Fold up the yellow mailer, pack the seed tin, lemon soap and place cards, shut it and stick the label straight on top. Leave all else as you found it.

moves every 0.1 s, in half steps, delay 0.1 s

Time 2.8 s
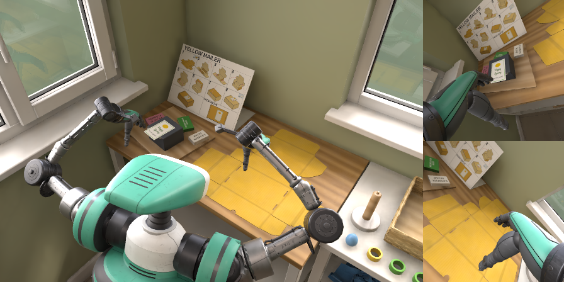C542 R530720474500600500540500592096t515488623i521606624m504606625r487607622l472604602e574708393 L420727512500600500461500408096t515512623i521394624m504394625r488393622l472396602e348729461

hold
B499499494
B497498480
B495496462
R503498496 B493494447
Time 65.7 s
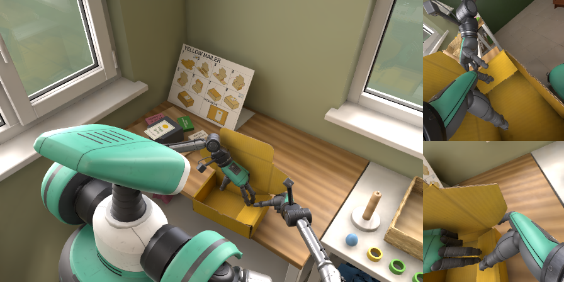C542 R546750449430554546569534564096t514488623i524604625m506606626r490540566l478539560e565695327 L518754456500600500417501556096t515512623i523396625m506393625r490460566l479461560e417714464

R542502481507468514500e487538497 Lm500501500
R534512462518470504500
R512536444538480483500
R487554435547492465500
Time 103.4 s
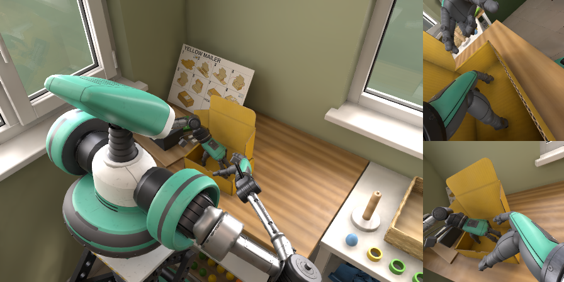C542 R510735477435550558567500575096t515488623i524605624m507606625r490540566l478539560e546702349 L500767501501600501418501557096t516510622i524394624m506393625r490460566l479461560e398718504

hold
Lm499503502
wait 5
R514498484496490493500 L496498500
R530496465494482487500 L496480500
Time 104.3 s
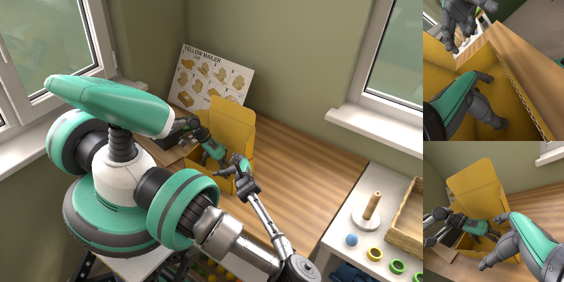C542 R510735477435550558567500575096t515488623i524605624m507606625r490540566l478539560e546702349 L500767501502600500418501557096t516509622i524394624m506394625r490460566l479461560e398718504

R541492457490478485500 L498464501t500501501
R541494465493478486500 L496448502t497503500m501499499
R540496476495480485500 L494440505t497503500m501498499
R536498482495480485500e504470498 L491436509
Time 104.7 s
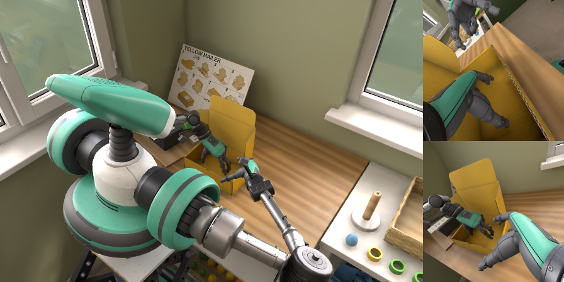C542 R516735470433559545555498583096t515488623i524605624m507606625r490540566l478539560e550687346 L499761502500600501417500556096t517511623i524394624m506396626r490460566l479461560e398716505

R535500485495478485500 L490434512t499492502i500502501m500501500
R545498487495470480500 L478426520500498500500t499490502i500508501m500507500
R554500487493462477500 L463422525500494500500i500511501m500511500e469464519
R562498485493458472500 L436438538498484501500t500495500i500505500m500504500
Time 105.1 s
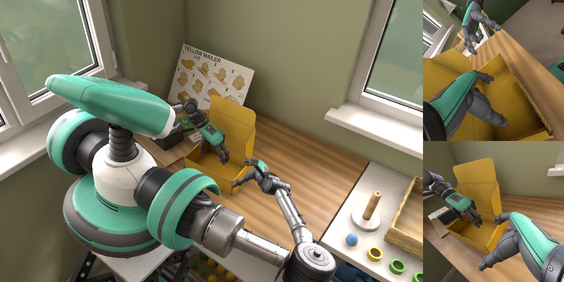C542 R524735466434568532540496591096t515488623i524605624m507606625r490540566l478539560e550683346 L496747504501600501417500556094t515506624i524398625m506397626r490460566l479461560e396712508

R562498485495456471500 L415464549499474503500i500503500m500504500
R562498485495456471500 L399486558499468503500t500492501i499504501m500504500r500500499l500500499
R562498485492458470500 L395496563498466501500t500500499i500501500m500501500l500501500
R564500484492458470500 L396500569500464500500t500495500i500502500m500502500
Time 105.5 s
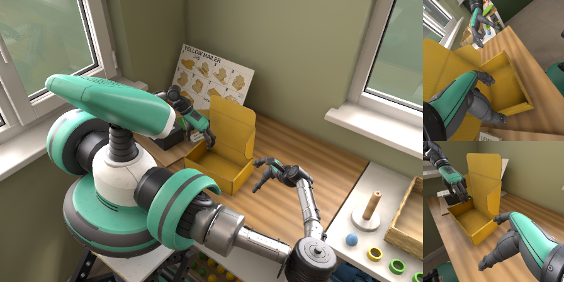C542 R537735462442581510510495599096t515488623i524605624m507606625r490540566l478539560e552684350 L481738513500600501409500542080t515500625i524405626m506405626r490460566l479461560e379706509

R560500486493460472500 L402500573500462500500t501484500i500508501m500508500r500500498l500500498
R540502491496472482500 L417500581501462502500t500503500i500499500m500501500r500500501l500499500
R518500496 L439500588499462503500i500497499r500500501
L470500602498462501500i500495499l500500501
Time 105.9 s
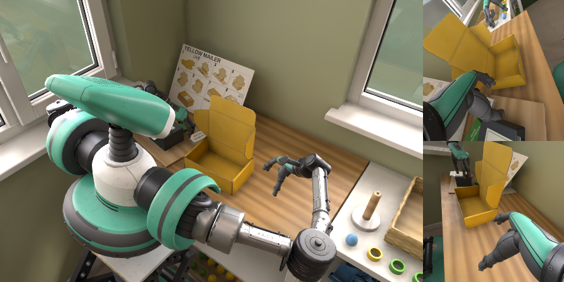C542 R549735459457590494484499599096t515488623i524605624m507606625r490540566l478539560e554686357 L461738528501600501401500517064t516490625i524411627m506410626r490460565l479461558e359697504

L497500613500464500500
L519500620500464500500e552518524
L529502622501464502500
L530508617503464501500
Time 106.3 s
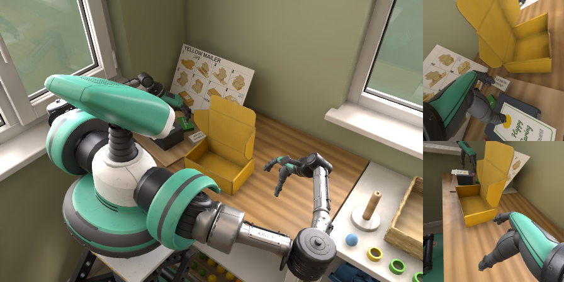C542 R549735459458590493483500599096t515488623i524605624m507606625r490540566l478539560e554686357 L458738550500600499400500491080t515501625i524406625m506406626r490460566l478461559e363697506

L529520604503468501500
L521546579502476499500
L514570551502484499500
L508560525
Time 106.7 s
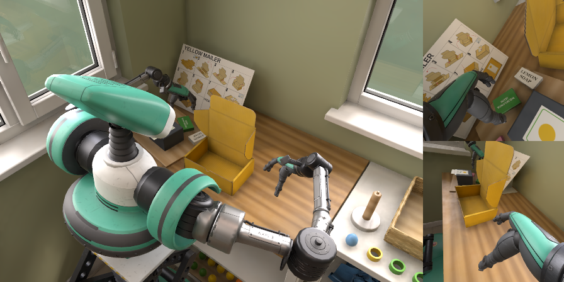C542 R549735459458590493483500599096t515488623i524605624m507606625r490540566l478539560e554686357 L463743571500600499405500470080t515501625i524406626m506406626r490460566l478461559e377701511

hold
L503504501503500501500
hold
hold
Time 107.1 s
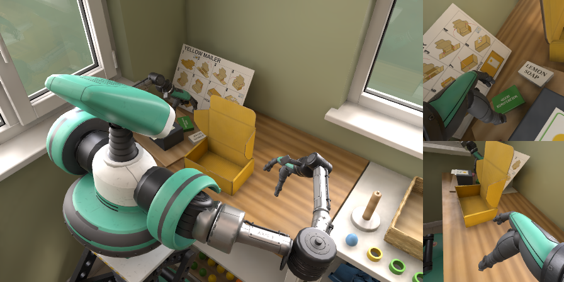C542 R549735459458590493483500599096t515488623i524605624m507606625r490540566l478539560e554686357 L464750574500600500406500466080t515501625i524406626m506406626r490460566l478461559e380704510

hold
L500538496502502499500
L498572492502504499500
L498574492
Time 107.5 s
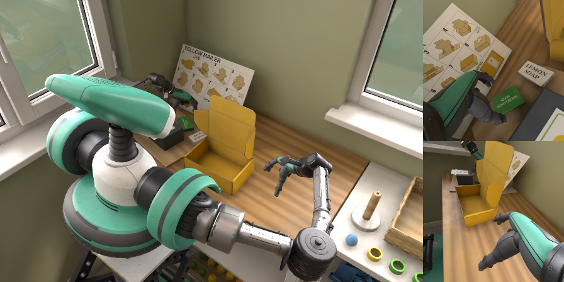C542 R549735459458590493483500599096t515488623i524605624m507606625r490540566l478539560e554686357 L464752574500600501406500467080t515501625i524406626m506406626r490460566l478461559e380704510

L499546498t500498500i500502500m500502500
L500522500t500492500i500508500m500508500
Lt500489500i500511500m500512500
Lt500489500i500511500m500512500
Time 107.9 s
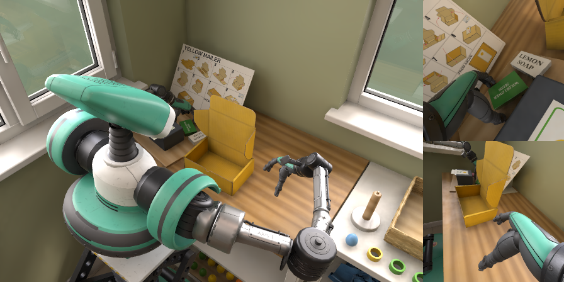C542 R549735459458590493483500599096t515488623i524605624m507606625r490540566l478539560e554686357 L464764573500600500405500468075t515498625i524408626m506409626r490460566l478461559e381708508

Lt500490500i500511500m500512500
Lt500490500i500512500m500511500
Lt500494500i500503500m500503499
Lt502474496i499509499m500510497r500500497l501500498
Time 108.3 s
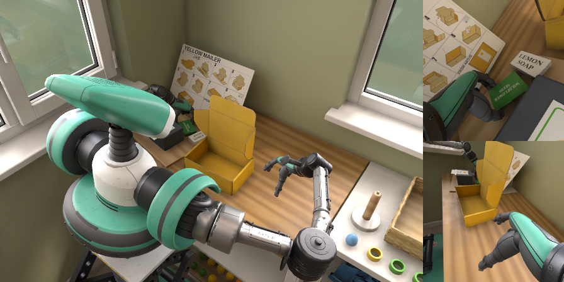C542 R549735459458590493483500599096t515488623i524605624m507606625r490540566l478539560e554686357 L464764573500600501405500468054t515490625i524420626m506421626r490460566l478461559e381708508

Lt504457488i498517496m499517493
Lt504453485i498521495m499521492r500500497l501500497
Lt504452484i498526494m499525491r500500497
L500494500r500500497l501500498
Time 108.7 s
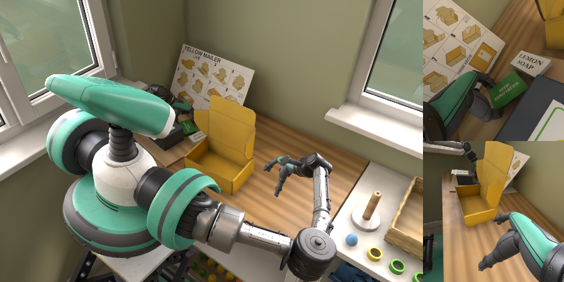C542 R549735459458590493483500599096t515488623i524605624m507606625r490540566l478539560e554686357 L464764573500600501405500468052t515487624i524420625m506421625r490460563l479461557e381708508

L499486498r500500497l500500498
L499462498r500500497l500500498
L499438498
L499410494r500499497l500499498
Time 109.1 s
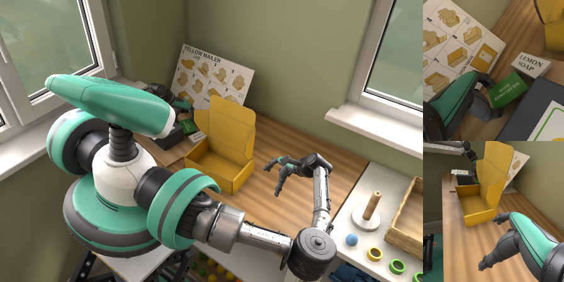C542 R549735459458590493483500599096t515488623i524605624m507606625r490540566l478539560e554686357 L464761573500600501405500468051t515487625i524420625m506421625r491460560l479461554e380707509

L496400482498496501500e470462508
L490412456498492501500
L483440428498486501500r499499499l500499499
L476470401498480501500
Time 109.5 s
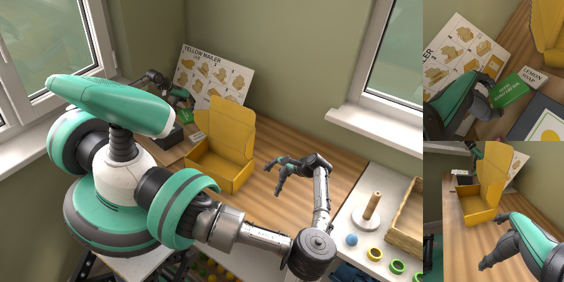C542 R549736459457590493483500599096t515488623i524605624m507606625r490540566l478539560e554686357 L463743570500600501406500465051t515487625i524420625m506421625r491459557l479460552e374701510

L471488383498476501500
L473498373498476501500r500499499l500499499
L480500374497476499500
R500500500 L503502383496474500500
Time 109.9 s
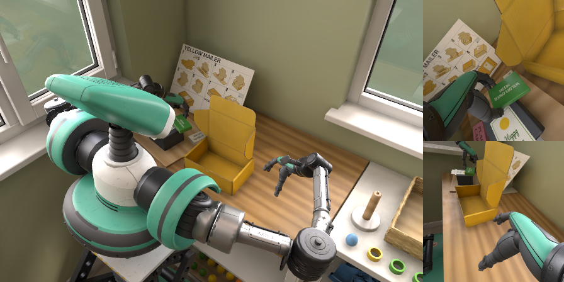C542 R549735459458590493483500599096t515488623i524605624m507606625r490540566l478539560e554686357 L458738548500600502413501451051t515487625i524420625m506421625r490458557l478459552e358694504

L529502392496474502500
L563502407498474501500
L587502419498474501500
L604502431498474501500
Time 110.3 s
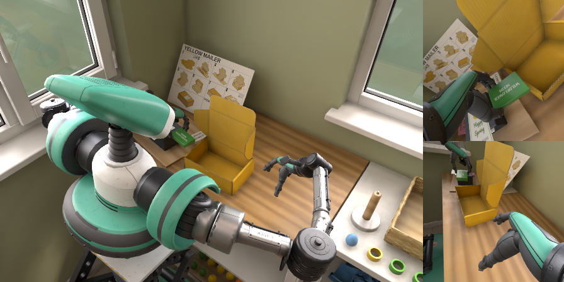C542 R549735459458590493483500599096t515488623i524605624m507606625r490540566l478539560e554686357 L463738526500600501423500436051t515487625i524420625m506421625r490458556l478458551e358697504

L613506440500474500500e647574519
L621508452500474500500
L616510463501476502500
L576506478501486502500
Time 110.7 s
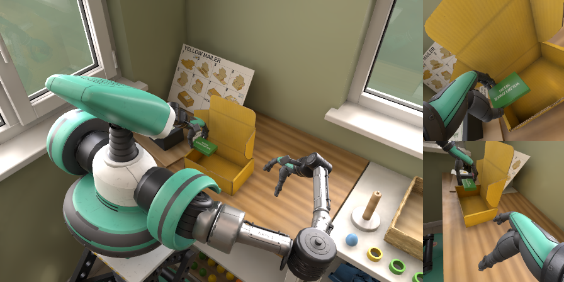C542 R549736459458590493483500599096t515488623i524605624m507606625r490540566l478539560e554686358 L485740514500600500437500423051t515487625i524420625m506421625r490458556l478458551e387713507

hold
L500500500
hold
L498500501499500498500
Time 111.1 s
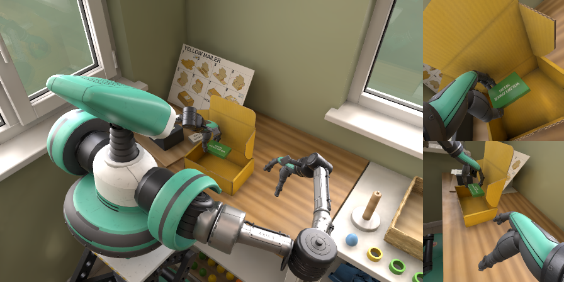C542 R549736459458590493483500599096t515488623i524605624m507606625r490540566l478539560e554686358 L495740511499600501442500419051t515487625i524420625m506421625r490458556l478458551e399715506

L501522502
L502562499
L500594500
L497606499
